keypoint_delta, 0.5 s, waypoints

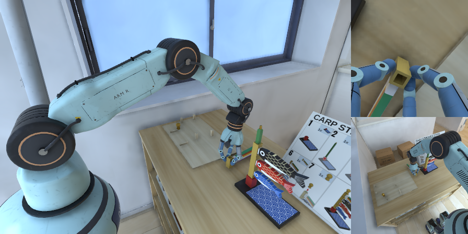R 191 565 642, -15 98 -9, -52 -1 86, 15, tips 0 -31 147, 7 4 147, -7 4 148. Base. Camera 606, -3 47 88, 100 7 0

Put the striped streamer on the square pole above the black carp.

R499494500507501492497501509t500527487i468482471m532482470 B500500500
